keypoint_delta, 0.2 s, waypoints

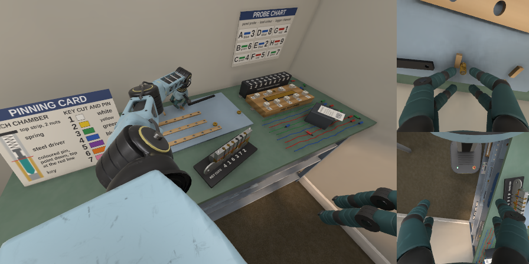R 220 211 -1, 0 100 0, -51 0 86, 112, tips 19 -66 131, 19 66 131, -19 66 131, -19 -66 131. L -121 536 739, -20 94 28, -80 1 -61, 22, tips 18 19 132, 19 -19 131, -19 -19 131, -19 19 131. Base. Head 59 47. Camera 576, 0 73 68, 100 0 0

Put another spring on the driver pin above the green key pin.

R500500500 L504500503491501484490501499t500500500m500500500r500500500 B500500500
